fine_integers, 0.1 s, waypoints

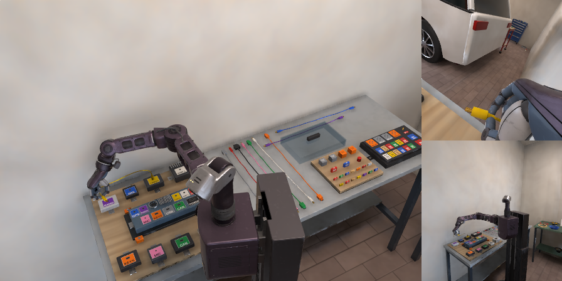R 497 -352 170, -16 30 -94, 89 46 0, 0, tips 14 31 89, 16 44 91, 5 38 53, -9 35 47, -18 35 43. Base. Camera 95 686 1311, -3 -76 -65, -99 8 -6
49674,-35207,16971,-14750,-24184,-2590,0,1374,3074,8940,1648,4428,9103,545,3765,5310,-873,3520,4698,-1816,3465,4264,0,0,0

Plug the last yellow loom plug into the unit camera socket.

49706,-35213,16840,-14735,-24182,-2598,94,1579,4141,8400,1786,3389,8444,544,3665,5469,-894,3540,4672,-1771,3425,4291,-2,16,10
